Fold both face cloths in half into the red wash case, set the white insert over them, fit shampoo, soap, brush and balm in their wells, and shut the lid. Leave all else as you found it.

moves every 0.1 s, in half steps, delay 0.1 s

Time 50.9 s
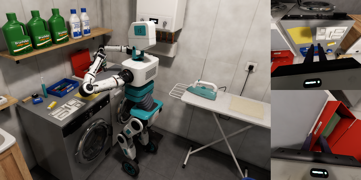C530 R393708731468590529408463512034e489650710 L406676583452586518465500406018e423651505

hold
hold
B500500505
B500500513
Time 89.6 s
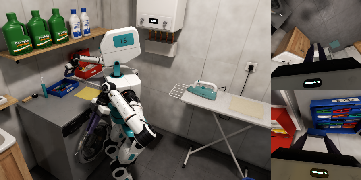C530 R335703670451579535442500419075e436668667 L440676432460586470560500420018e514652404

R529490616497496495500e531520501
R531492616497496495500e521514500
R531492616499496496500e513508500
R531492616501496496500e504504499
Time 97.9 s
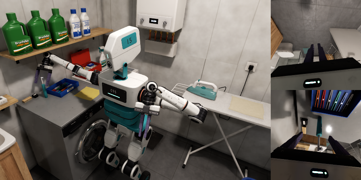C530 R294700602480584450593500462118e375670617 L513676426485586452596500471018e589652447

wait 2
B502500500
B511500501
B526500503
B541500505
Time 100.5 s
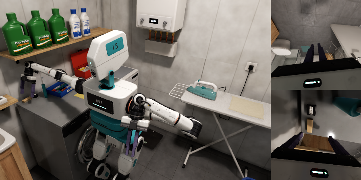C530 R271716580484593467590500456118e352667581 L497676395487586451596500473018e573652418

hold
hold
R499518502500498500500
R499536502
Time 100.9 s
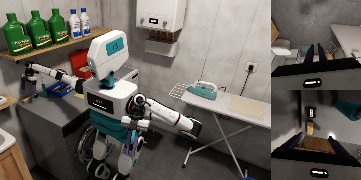C530 R271718582483593468589500455118e352668581 L497676395487586451596500473018e572652418

R499542502498498499500
R499542502498498499500
R499538502500498500500
R499532502
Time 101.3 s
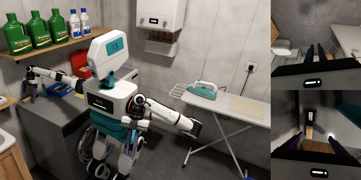C530 R271727582485593467590500457118e352670580 L497676395487586451596500473018e572652418

R499518502
R499506502
hold
R500500500500498500460
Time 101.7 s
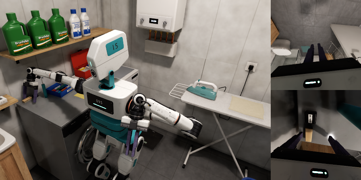C530 R270730582485593467590500457118e352671580 L497676395487586451596500473018e572652418

R500500500500498500460
R500500500500500500460
R500500500500500500460
R500500500500500500460
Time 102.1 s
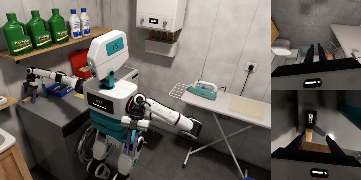C530 R270730582485593467590500457084e352671580 L497676395487586451596500473018e572652418

R501500498500500500460
R500500500500500500460
R500500500500500500460
R500500500500500500462
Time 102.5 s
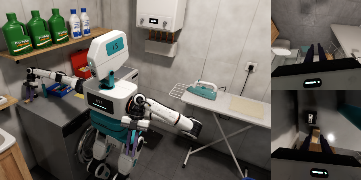C530 R271730582485593467591500458038e352671580 L497676395487586451596500473018e572652418

R500500500
hold
hold
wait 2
R498466499500506500500
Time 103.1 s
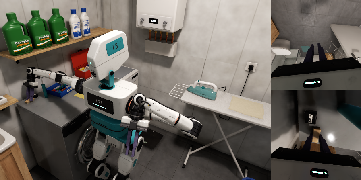C530 R270730582485593467591500457029e352671580 L497676395487586451596500473018e572652418

R495434496500516500500
R487420494501534498500
R478422491500554500500
R476436490500560500500
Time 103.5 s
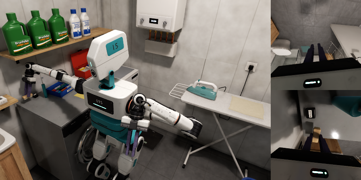C530 R268716581479593471581500441029e353669582 L497676395487586451596500474018e572652418

R480454496500560500500e510508507
R484466503500562500500
R489474515499564502500
R496482526499564502500
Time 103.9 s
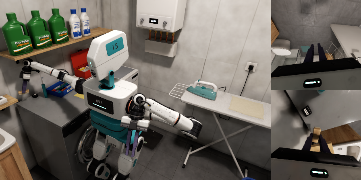C530 R264707581468593484545500411029e356669584 L497676395487586451596500473018e572652418

R503488532498564499500
R506494540498564499500
R510498543500564500500
R513502546500562500500e505506504
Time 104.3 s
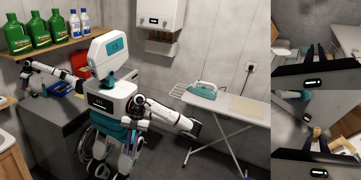C530 R265704589464593501497500400029e359670587 L497676395487586451596500473018e572652418

R514504548500558500500
R510506541500548500500
R508504528500534500500
R504502514502516501500
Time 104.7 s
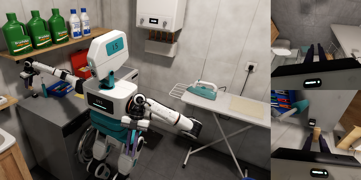C530 R267705599467593515459499409029e359671587 L497676395487586451596500473018e572652418

hold
R502500501500500500500
hold
hold
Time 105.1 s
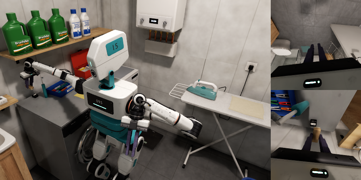C530 R268705600467593516455500411029e360671588 L497676395487586451596500473018e572652418

hold
B495500500
B484500502
B470500503
B456500504
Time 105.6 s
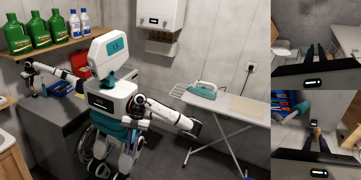C530 R269705601467593517455500411029e361671590 L499676397487586451596500474018e574652421

B447500505
B445500506
B449499506
B458499505
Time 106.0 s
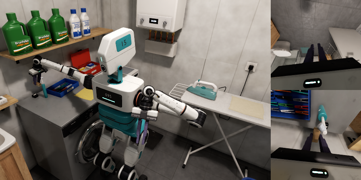C530 R279705617467593516456500410029e371671607 L512676417488586451597500475018e586652441

B471500503
B487500501
B499500493
B503500478
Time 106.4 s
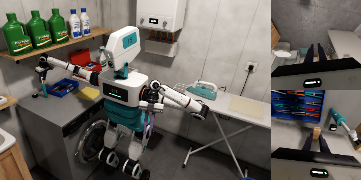C530 R285705628467593515457499410029e377671618 L520676430488586450597500476018e594652454

R499502502 B501500460
R502500507 L499498502 B499500447
B499500439
R502500501500502500500 L498502499 B500500436
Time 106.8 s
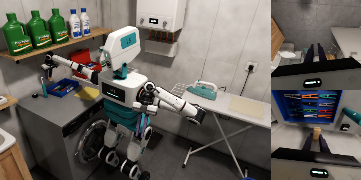C530 R295705648469593519448500415029e385670629 L506676426483586452594500466018e583652442

B500500440
R500500500 L500500500 B500500450
B499500464
B499500481
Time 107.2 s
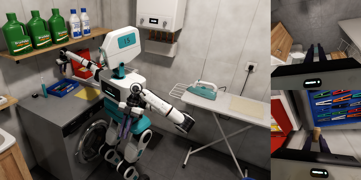C530 R317705681473593524433500426029e402671645 L485676424475586456586500449018e564652426

R497498497 L503500499
hold
R499500497 L502500501
hold
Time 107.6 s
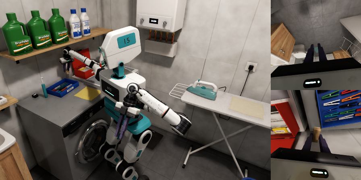C530 R321705686474593525430500428029e406670648 L482676424473586457585500447018e560652424

hold
hold
R502500501500502500500
R511500505500514500500
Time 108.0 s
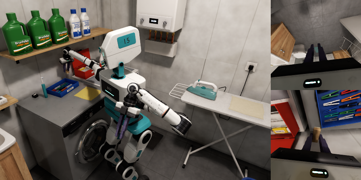C530 R321705686474593525430500428029e406670648 L482676424473586457585500447018e560652424

R523498513500530500500
R535496523500546500500
R543496530500558500500
R550496534500562500500
